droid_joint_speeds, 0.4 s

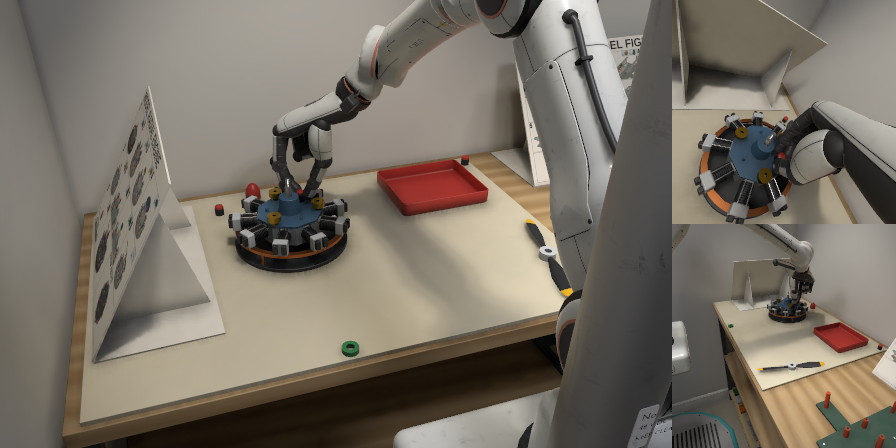R joints -1 35 86 34 53 -91, 729 151 103, -4 10 -99, 65 76 5, 8, tips 22 52 177, 34 80 178, 9 83 178, -14 61 79, -31 59 72. Torso joints 508. Base. Camera -248 370 628, 82 -24 -52, -29 -96 -2

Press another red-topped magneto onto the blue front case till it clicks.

[0.00, 0.00, 0.00, 0.00, 0.00, 0.00, 0.89, 0.000, -0.017, 0.002, 0.000, 0.014, 0.001, 0.000, 0.015, 0.002, 0.001, -0.002, 0.003, -0.001, -0.001, 0.002, 0.000, 0.000, 0.000, 0.000]
